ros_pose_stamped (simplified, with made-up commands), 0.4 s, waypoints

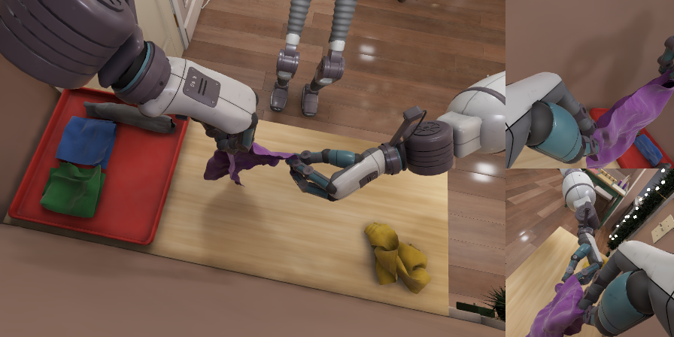R 803 -234 353, -1 0 -100, 5 100 0, 0, tips 18 52 152, 30 63 154, 4 57 153. L 780 -93 203, -30 -86 -41, -95 32 1, 0, tips 21 -51 154, 31 -64 155, 7 -62 154. Base. Camera 980 -177 765, -29 -1 -96, -14 99 3
right_pose: {position: {x: 0.8026, y: -0.2341, z: 0.3528}, orientation: {x: -0.027, y: -1.000, z: 0.000, w: 0.003}}
right_gripper: {position: 0.0000}
right_thumb: {thumb_x: 0.0175, thumb_y: 0.0520, thumb_z: 0.1519}
right_index: {index_x: 0.0301, index_y: 0.0633, index_z: 0.1540}
right_middle: {middle_x: 0.0041, middle_y: 0.0575, middle_z: 0.1534}
left_pose: {position: {x: 0.7797, y: -0.0933, z: 0.2032}, orientation: {x: 0.490, y: -0.680, z: 0.315, w: 0.444}}
left_gripper: {position: 0.0000}
left_thumb: {thumb_x: 0.0205, thumb_y: -0.0513, thumb_z: 0.1537}
left_index: {index_x: 0.0313, index_y: -0.0639, index_z: 0.1554}
left_middle: {middle_x: 0.0066, middle_y: -0.0616, middle_z: 0.1538}
base: {forward: 0.0000, left: 0.0000, turn_left: 0.000}

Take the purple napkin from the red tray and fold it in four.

right_pose: {position: {x: 0.7952, y: -0.2481, z: 0.3319}, orientation: {x: -0.100, y: -0.995, z: -0.003, w: 0.003}}
right_thumb: {thumb_x: 0.0259, thumb_y: 0.0829, thumb_z: 0.1373}
right_index: {index_x: 0.0286, index_y: 0.0418, index_z: 0.1433}
right_middle: {middle_x: 0.0066, middle_y: 0.0490, middle_z: 0.1486}
left_pose: {position: {x: 0.7784, y: -0.0613, z: 0.2502}, orientation: {x: 0.556, y: -0.726, z: 0.244, w: 0.324}}
left_thumb: {thumb_x: 0.0256, thumb_y: -0.0885, thumb_z: 0.1361}
left_index: {index_x: 0.0277, index_y: -0.0369, index_z: 0.1425}
left_middle: {middle_x: 0.0064, middle_y: -0.0515, middle_z: 0.1482}
